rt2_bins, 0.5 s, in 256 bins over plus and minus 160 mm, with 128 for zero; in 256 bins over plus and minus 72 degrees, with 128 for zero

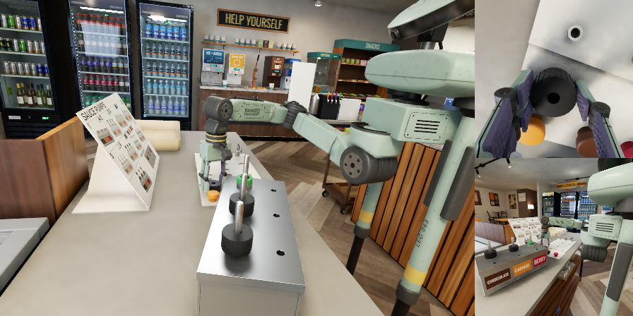R 660 -79 26, 0 0 -100, -85 -53 0, 46. Base. Camera 607 688 397, -2 -94 -34, -100 -1 8

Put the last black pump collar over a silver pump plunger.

0 128 128 148 128 128 128 176 128 128 128
